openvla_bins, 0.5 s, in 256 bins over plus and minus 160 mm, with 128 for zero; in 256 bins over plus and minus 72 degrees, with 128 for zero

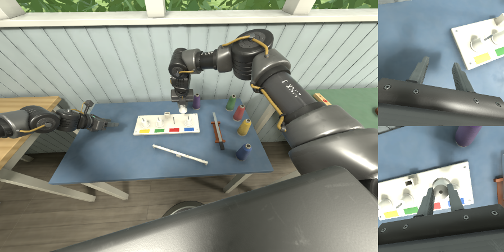R -35 -116 727, -1 39 92, 100 -4 3, 28. L -430 -19 705, 30 2 95, 89 36 -29, 50. Base. Head -14 52. Camera 636, 0 -62 -79

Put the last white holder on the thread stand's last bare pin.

89 152 114 128 128 128 37 128 128 128 128 128 128 117 128 128 128 128 128
